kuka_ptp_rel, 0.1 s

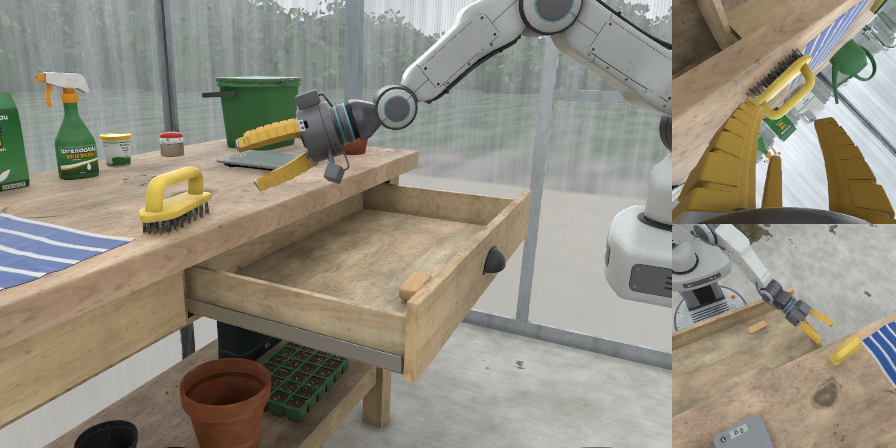R joints -31 52 81 -24 31, 693 377 262, 81 48 -32, -30 82 48, 70. Torso joints 457. Camera 144 1074 411, 47 -84 -28, -87 -49 1

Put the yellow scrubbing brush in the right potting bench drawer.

PTP_REL {A1 0.09, A2 3.72, A3 -4.76, A4 -2.33, A5 0.23}
GRIP(69.2)
